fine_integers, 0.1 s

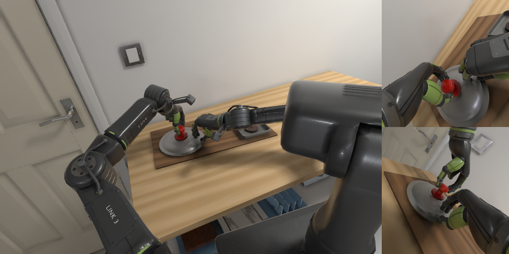R 585 45 38, 36 24 -90, 73 53 43, 11, tips 15 34 124, 24 60 125, 6 60 125, -10 41 66, -22 39 59. L 620 117 78, 0 0 -100, -92 39 0, 35, tips 15 -22 124, 24 -72 125, 6 -72 125, -10 -42 56, -22 -42 51. Base. Camera -75 172 531, 83 -12 -55, -23 -96 -14
58492,4523,3772,13036,25567,5640,1139,1479,3397,12401,2399,6029,12514,619,6044,12545,-980,4071,6616,-2171,3878,5914,62006,11697,7831,17306,-26208,30,3452,1525,-2240,12419,2396,-7205,12508,649,-7179,12544,-963,-4201,5632,-2182,-4163,5075,0,0,0

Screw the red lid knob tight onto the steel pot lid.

58431,4472,2694,13086,25626,5514,2802,1688,1772,12709,2429,6012,12537,620,6052,12543,-981,4073,6632,-2153,3879,5917,62084,11732,7714,21853,-22481,-87,4383,1525,-1640,12419,2396,-7805,12508,649,-7779,12544,-963,-4101,5832,-2115,-4088,5111,-6,3,1
